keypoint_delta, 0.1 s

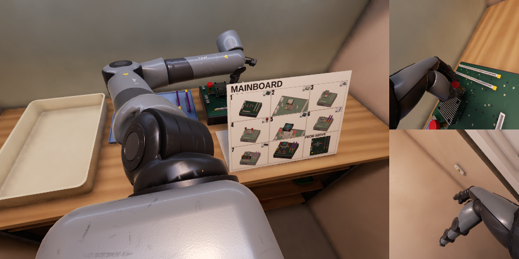R 511 173 -279, 66 4 75, 75 -8 -65, 96, tips 17 -13 122, 29 106 124, 6 107 125, -18 107 121. L 170 459 679, 0 100 -1, -41 -1 -91, 16, tips 17 -30 124, 25 -62 124, 6 -62 124, -13 -40 62. Head 79 49. Camera 579, 0 75 66, 100 0 0

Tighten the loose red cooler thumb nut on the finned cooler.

R500500500501500500500501499 L499499500500501520502500483t501482494i499508497m500509496r500500498 E499500
